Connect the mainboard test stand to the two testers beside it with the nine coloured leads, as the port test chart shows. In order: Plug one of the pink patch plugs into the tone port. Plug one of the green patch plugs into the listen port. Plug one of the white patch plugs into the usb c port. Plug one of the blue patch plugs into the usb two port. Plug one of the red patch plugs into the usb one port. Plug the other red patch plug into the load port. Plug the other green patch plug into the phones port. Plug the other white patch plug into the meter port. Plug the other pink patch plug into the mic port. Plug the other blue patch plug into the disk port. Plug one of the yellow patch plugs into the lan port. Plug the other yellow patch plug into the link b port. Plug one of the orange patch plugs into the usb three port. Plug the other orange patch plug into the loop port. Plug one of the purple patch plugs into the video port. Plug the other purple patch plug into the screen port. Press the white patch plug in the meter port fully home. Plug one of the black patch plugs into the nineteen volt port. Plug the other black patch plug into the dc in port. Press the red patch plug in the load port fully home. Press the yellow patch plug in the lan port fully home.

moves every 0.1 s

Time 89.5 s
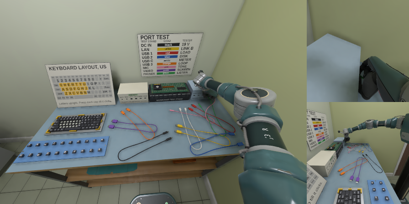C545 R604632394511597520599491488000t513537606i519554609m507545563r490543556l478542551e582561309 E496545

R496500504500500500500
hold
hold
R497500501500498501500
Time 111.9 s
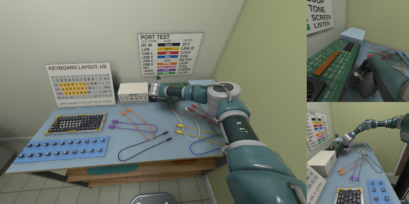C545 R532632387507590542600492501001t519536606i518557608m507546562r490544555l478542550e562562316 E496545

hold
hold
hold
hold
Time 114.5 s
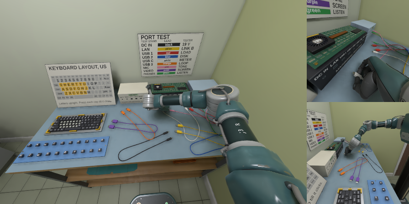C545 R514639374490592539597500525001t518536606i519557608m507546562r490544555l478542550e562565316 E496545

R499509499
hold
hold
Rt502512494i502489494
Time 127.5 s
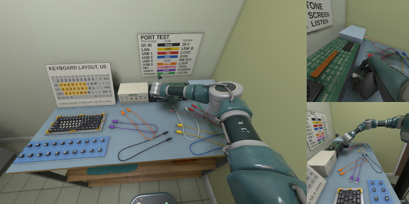C545 R533632387505591541600495501002t518534606i520556608m507545563r490543556l479541551e563561316 E496545

R498499501500500507500
R500499501500500506500
R499499501500500498500
R498499501
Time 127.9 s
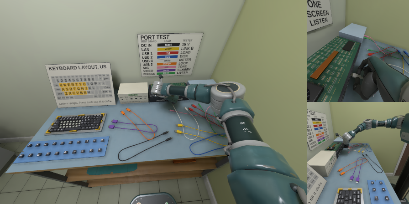C545 R532632387501591540600498500001t517534606i520556608m507545563r490543556l479541551e564561316 E496545

hold
hold
hold
R499499502500500503500t504518490i503482487
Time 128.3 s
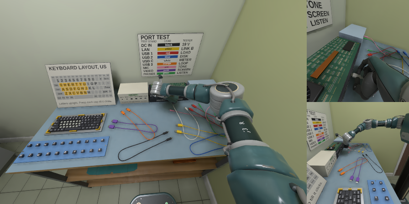C545 R532632387501591540600498500001t517534606i520556608m507545563r490543556l479541551e563561316 E496545

R499499502500501505500t504520488i503480485
R499499502500501498500t504521488i504480485
R499499503500501490500
R498499503500500497500
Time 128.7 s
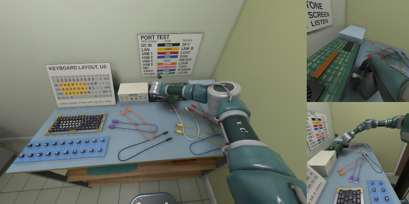C545 R532632388506591540600494499001t516534606i518557609m507545563r490543556l479541551e561561316 E496545

R499499503501500507500
R501498503501501503500
R500499503500501493500
R498499503500501497500
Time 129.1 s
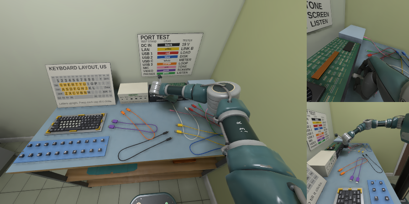C545 R532632388504591540600496499001t516534606i518557609m507545563r490543556l479541551e561562317 E496545

R498499503501500507500
R500498504501500506500
R499498504500501498500
R498498503500501495500
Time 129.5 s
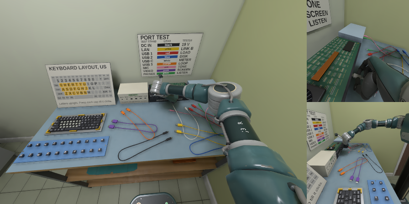C545 R532632389503592540600498497001t515535606i518557609m507545563r490543556l479541551e562562317 E496545

hold
hold
hold
Rt507521488i505479484
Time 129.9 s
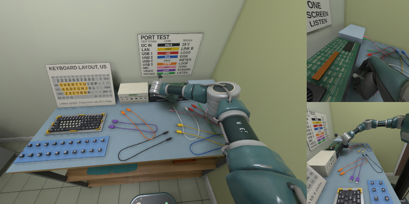C545 R532632388504591540600497497001t515534606i518557609m507545563r490543556l479541551e561562317 E496545

R498498503500500501500
R498498504500500504500
R499498504501501506500
R499498505501501498500
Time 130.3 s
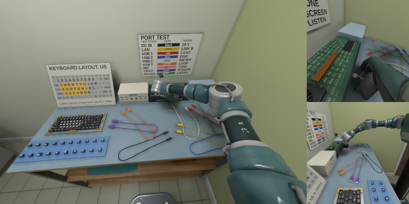C545 R532632389499591541600502497001t516534606i518557609m507545563r490543556l479541551e563562316 E496545

R498498505500501490500
R498498505500500497500
R499498505501500507500
R500497504501500502500
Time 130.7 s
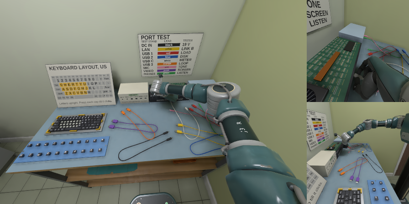C545 R532632390501591541600501496001t517534607i518556609m507545563r490543556l479541551e561562317 E496545

R499498504500500492500
R498499503500500494500
R499498503500501502500
hold
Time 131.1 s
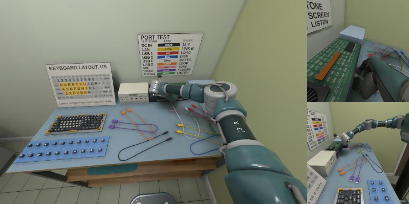C545 R532632390505592540600496496001t517534607i518557609m507545563r490543556l479541551e559562317 E496545

R499498503501500502500
hold
hold
R500499500500498500500
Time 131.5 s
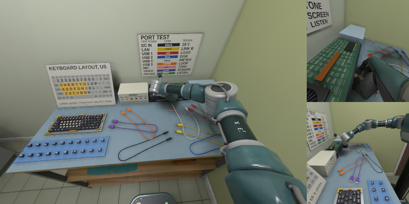C545 R532632390504591540600497496001t517534607i518557609m507545563r490543556l479541551e559562317 E496545

R500500498500497500500
R500500497
R500500497500499500500
hold
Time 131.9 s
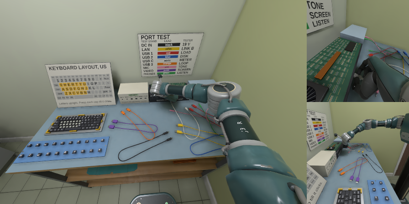C545 R532632389503591541600497500001t519534607i519556609m507545563r490543556l479541551e562561316 E496545

hold
R499499499
hold
hold
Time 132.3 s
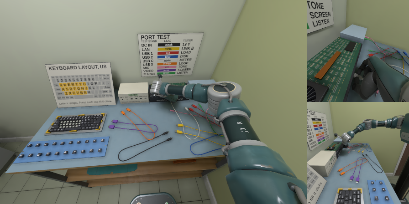C545 R532632389503591540600497500001t519534607i519556609m507545563r490543556l479541551e562561316 E496545

hold
R500499499
hold
R501499499
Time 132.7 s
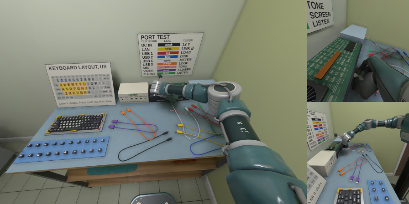C545 R532632389503591540600497500002t519534607i519556609m507545563r490543556l479541551e562561316 E496545

hold
hold
R500499499t502512494i502489493
R499499499t500501500i500499500
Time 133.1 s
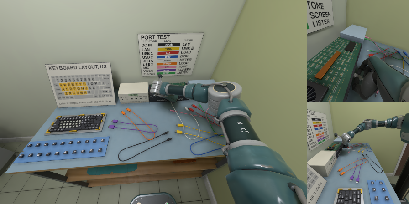C545 R533632389503591540600497500002t519534607i519556609m507545563r490543556l479541551e562561316 E496545

Rt500499500i500501500
R499498498t500498500i500502500
R499490497t501497500i500502499
R499482494501499500500t501497501i500503500
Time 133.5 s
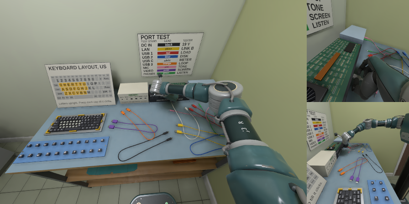C545 R532631388503591540600497499005t519531607i519558609m507545563r490543556l479541551e562561316 E496545

R499478484503496501500t499497500i499506500m500499504r500498503l500500502
R501479474505494502500t498500499m500498507r500499503l500499503
R501482473505494502500i499502499m500499509r500498506l501498506
R501485478504495501500t499502499r500499504l500498505
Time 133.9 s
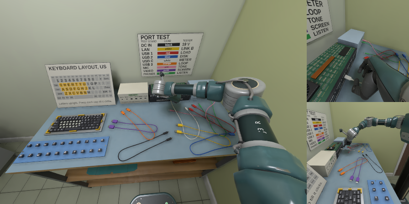C545 R532622380497589546600500507008t518530607i518563608m507543571r490541561l479540556e572555313 E496545

R499492487m499501504r500500504l500500503
Rr500500502l500500502
Rm500500502r500500502
Rm500500501r500500502
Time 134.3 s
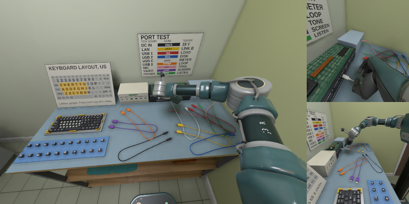C545 R533620378496588547600500508007t517531606i518563608m506543574r490541565l478539559e575554312 E496545

Rr500500502l500500501
Rr500499501
hold
R499499499
R499500500
R498508503501503501500t500501500i500499500
R497517507502505501500
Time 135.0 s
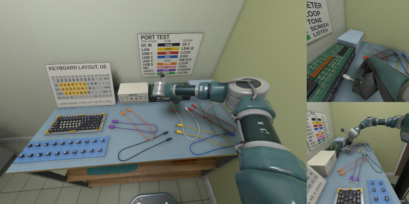C545 R532623379497588548600500506007t517531606i518563608m506543574r490540566l478539559e574555312 E496545

R497523510502506500500
R498523511502506500500
R498520508502504500500
R498516504501502500500
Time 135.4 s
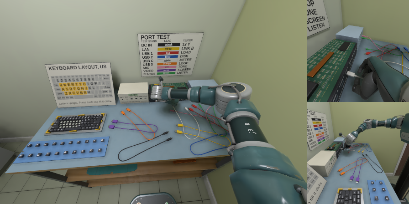C545 R532632383500587550600500499006t517532606i518563608m506543574r490540566l478539559e568561314 E496545

R499512501
R499510501
R499506500
hold
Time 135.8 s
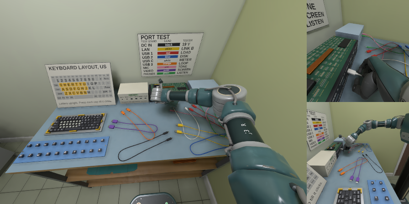C545 R532635384500587550600500499006t517532606i518563608m506543574r490540566l478539559e566563314 E496545

hold
hold
Rt500504500i501495500
hold
Ri500495500
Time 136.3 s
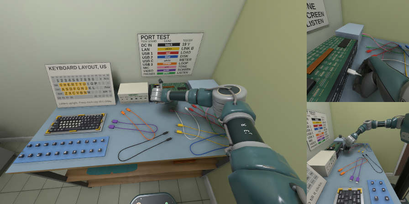C545 R532635383500587550600500499001t517535606i519559608m506543574r490540566l478539559e567563314 E496545

Rt500502500i500497500
hold
Rt500502500
Rt501501499i501496498l501500500
Rt500499500i500500499
Rt500500501i500501500
Rt500500501
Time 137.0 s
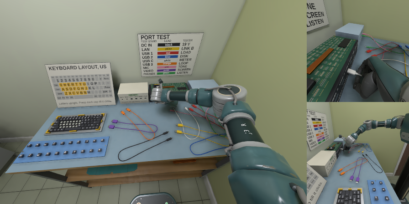C545 R532635383500587550600500499000t518537607i519556608m506543574r490540566l479539559e567563314 E496545

Rt500501500m500500501
hold
R500498500
R500495500500498500500
R500493501500497500500m500501500
R500494501
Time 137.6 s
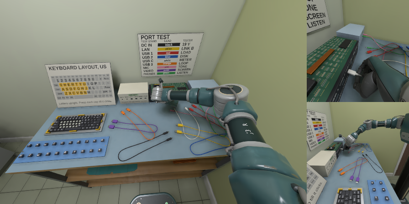C545 R532634384499587550600500501000t518538607i519557608m506543575r490540566l479539559e568562314 E496545

R500495503
R499497504501501500500
R499498504501502500500m500499500
R498498506501503500500i500499500
